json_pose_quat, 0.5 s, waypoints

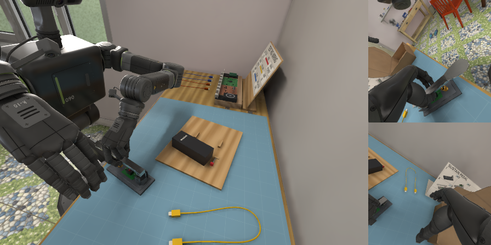R 476 -289 236, 0 0 -100, 100 0 0, 96, tips 15 -12 123, 21 106 124, 4 106 125, -13 107 122, -28 104 102. L 414 -135 69, 14 -3 -99, 16 99 -1, 15, tips 15 -31 124, 24 -61 125, 6 -61 125, -10 -43 56, -22 -42 51. Base. Camera 725 -391 495, -30 73 -61, 91 42 5
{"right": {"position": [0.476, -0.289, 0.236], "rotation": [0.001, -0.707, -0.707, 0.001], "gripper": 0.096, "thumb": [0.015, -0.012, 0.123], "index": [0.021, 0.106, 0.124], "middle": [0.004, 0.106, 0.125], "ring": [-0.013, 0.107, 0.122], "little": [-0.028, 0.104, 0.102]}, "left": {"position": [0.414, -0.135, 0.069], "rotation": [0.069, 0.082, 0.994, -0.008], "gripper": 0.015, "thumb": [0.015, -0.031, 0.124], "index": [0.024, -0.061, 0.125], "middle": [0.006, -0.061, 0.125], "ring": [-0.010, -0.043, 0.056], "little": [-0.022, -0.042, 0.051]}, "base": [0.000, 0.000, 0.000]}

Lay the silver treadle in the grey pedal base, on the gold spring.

{"right": {"position": [0.476, -0.289, 0.237]}, "left": {"position": [0.411, -0.135, 0.060], "rotation": [0.080, 0.090, 0.993, -0.010], "gripper": 0.000, "thumb": [0.016, -0.052, 0.117], "index": [0.022, -0.052, 0.122], "middle": [0.005, -0.049, 0.120], "little": [-0.021, -0.042, 0.051]}}
